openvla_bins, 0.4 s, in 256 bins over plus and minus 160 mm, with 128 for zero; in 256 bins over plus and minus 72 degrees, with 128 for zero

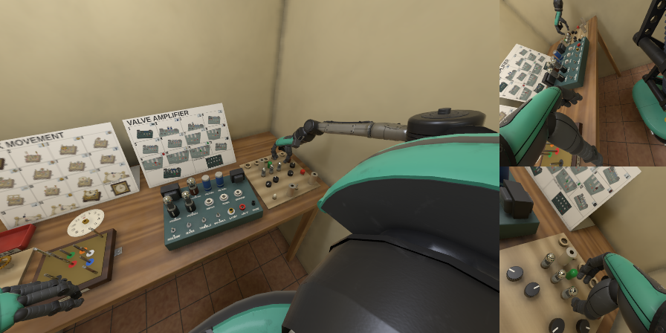R 145 -37 782, -1 74 68, -78 -43 45, 33, tips 15 23 124, 24 71 125, 6 71 125, -10 40 66, -21 39 59. L -384 297 298, -1 73 68, -62 53 -58, 96, tips 15 12 123, 21 -106 124, 4 -106 125, -13 -107 122, -28 -104 102. Base. Head -37 42. Camera 587, 1 -73 -68

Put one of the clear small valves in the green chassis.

128 143 141 128 128 128 38 129 138 126 127 123 127 128 123 127 128 129 127 128 128 126 128 128 128 128 128 128 255 128 128 128 128 128 128 128 128 128 128 128 128 128 128 128 128 128 128 128 128
